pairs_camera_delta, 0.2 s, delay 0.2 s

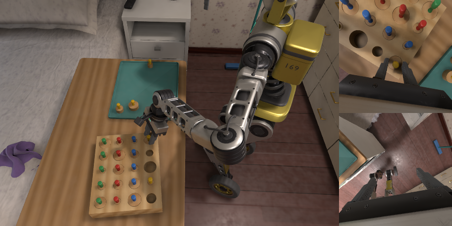R 205 -555 1247, 1 59 80, 46 -72 53, 110. L -79 95 988, -28 68 67, -43 -72 55, 36. Base. Camera 923, -1 -60 -80

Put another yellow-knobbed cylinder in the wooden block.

R: position x=+0 y=+0 z=+0 | L: position x=-1 y=-15 z=-15 | base forward=+0 left=+0 turn_left=+0.0
